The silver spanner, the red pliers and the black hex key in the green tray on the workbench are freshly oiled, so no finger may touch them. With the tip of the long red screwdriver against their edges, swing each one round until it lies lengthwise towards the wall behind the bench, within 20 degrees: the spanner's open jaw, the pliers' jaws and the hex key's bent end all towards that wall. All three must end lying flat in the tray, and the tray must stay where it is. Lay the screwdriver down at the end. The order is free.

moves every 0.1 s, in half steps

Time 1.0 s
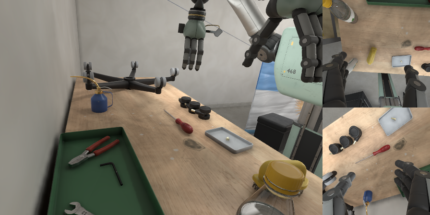C520 R526521432496600503495503400089t500442645i523549647m500549647r477549647e571438493 L556507344500600500465500594126t500576645i523426647m500426647r477426647e633435338

R508538475501536503500t500508500i500488500m500488500r500488500
R508538475501536503500t500509500i500488500m500488500r500488500
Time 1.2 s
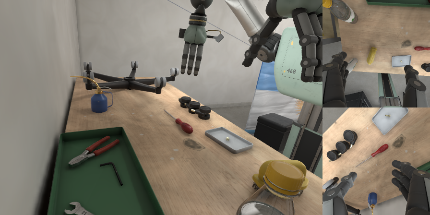C520 R527524430496600504485504401081t500445645i523544646m500544646r477544646e568440491 L556507344500600500465500594126t500576645i523426647m500426647r477426647e633434338

R508538475501536505500t500510500i500488500m500488500r500488500
R509536477501536505500t500510500i500495500m500495500r500495500
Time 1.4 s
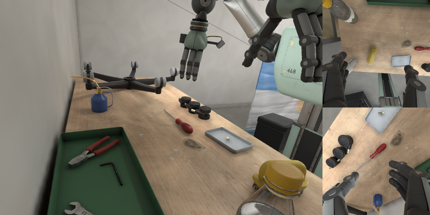C520 R528530426494600506469504405066t500451645i523535647m500535647r477535647e566442489 L556507344500600500465500594126t500576645i523426647m500426647r477426647e633434338

R508536479501536503500t500510500i500495500m500495500r500495500
R506536482501536503500t500510500i500497500m500497500r500497500
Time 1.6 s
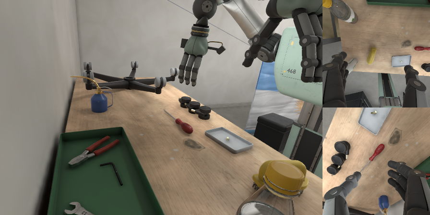C520 R528534424494600507456504410060t500457645i523534647m500534647r477534647e564445486 L556507344500600500465500594126t500576645i523426647m500426647r477426647e633434338

R506536485501536503500t500510500
R505540487500536504500t500503500i500498500m500498500r500498500e485522475
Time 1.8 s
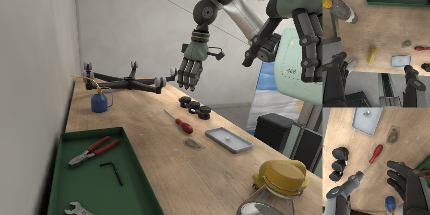C520 R528537423494599508447504415054t500461645i523532647m500532647r477532647e562448484 L556507344500600500465500594126t500576645i523426647m500426647r477426647e633434338

R504546489501534505500t500513498i500492499m500492499r500492499
R505550491502536504500t500502500i500499500m500499500r500499500
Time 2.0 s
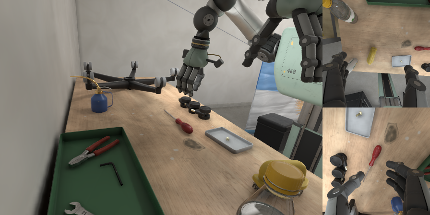C520 R529543421493599510434503425046t500466645i523529646m500529646r477529646e560450481 L556507344500600500465500594126t500576645i523426647m500426647r477426647e633435338

R503550495501536503500t500502499
R504548498501536503500t500499500
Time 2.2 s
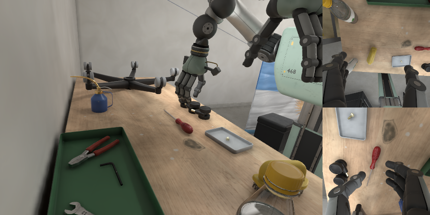C520 R529549420494599511424503435046t500466645i523530646m500530646r477530646e558453479 L556507344500600500465500594126t500576645i523426647m500426647r477426647e633435338

R502546501500536504500t500501500i500502500m500502500r500502500
R502544501501534505500t500501500
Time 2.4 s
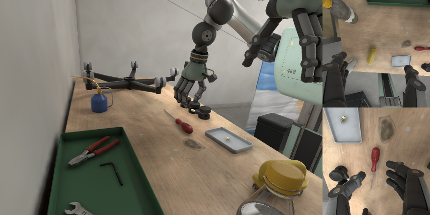C520 R529554420493599512416501446047t500466645i523531647m500531647r477531647e556457478 L556507344500600500465500594126t500576645i523426647m500426647r477426647e633435338

R503542502502532504500
R503532502501524503500
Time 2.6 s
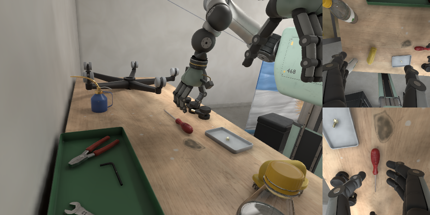C520 R529557420494599514411501454047t500467645i523531646m500531646r477531646e554460477 L556507344500600500465500594126t500576645i523426647m500426647r477426647e633435338

R502520501499516502500e494512490
R502510501500510500500
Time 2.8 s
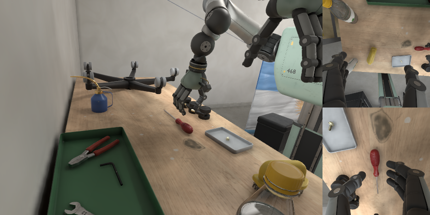C520 R529560420494599514408500460047t500467645i523531646m500531646r477531646e554462476 L556507344500600500465500594126t500576645i523426647m500426647r477426647e633434338

hold
L503500502
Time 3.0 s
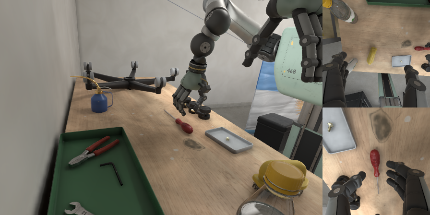C520 R529561420494599515408500461047t500467645i523531646m500531646r477531646e554462476 L556508344500600500465500594126t500576645i523426647m500426647r477426647e633434338

hold
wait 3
R503496502
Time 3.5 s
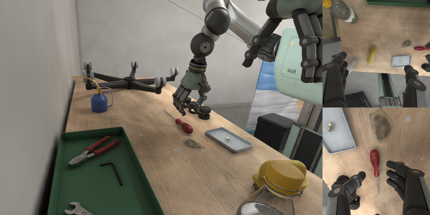C520 R529561420494599515408500461047t500467645i523531646m500531646r477531646e554462476 L556508344500600500465500594126t500576645i523426647m500426647r477426647e633435338

hold
hold
R502500504
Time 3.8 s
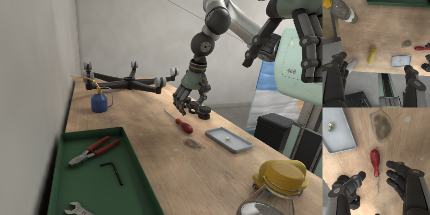C520 R529560420494599515408500461047t500467645i523531646m500531646r477531646e554461476 L556508344500600500465500594126t500576645i523426647m500426647r477426647e633435338

R502506504
R502516504
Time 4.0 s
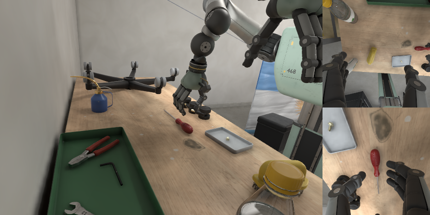C520 R529561421494599515408500461047t500467645i523531646m500531646r477531646e553462476 L556508344500600500465500594126t500576645i523426647m500426647r477426647e633434338

R502532504
R501544503
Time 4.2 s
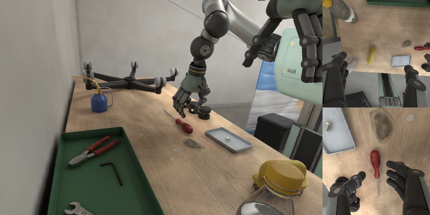C520 R529564421494599515408500461047t500467645i523531646m500531646r477531646e553464476 L557508344500600500465500594126t500576645i523426647m500426647r477426647e633434338

R501552503
R501552503
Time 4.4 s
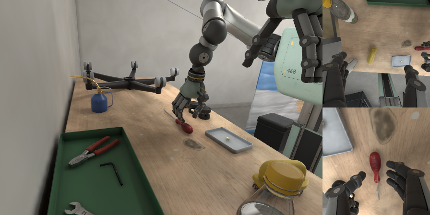C520 R529570421494599515408501461047t500467645i523531646m500531646r477531646e551467475 L556508344500600500465500594126t500576645i523426647m500426647r477426647e633435338

R502546504
R502540504t500501500i500498500m500498500r500499500e493522491
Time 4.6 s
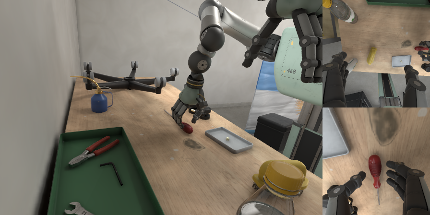C520 R529575421495599515408501461047t500467645i523531646m500531646r477531646e550471475 L556508344500600500465500594126t500576645i523426647m500426647r477426647e633434338

R501528503t500505500i500496500m500496500r500496500
R503520502t500508499
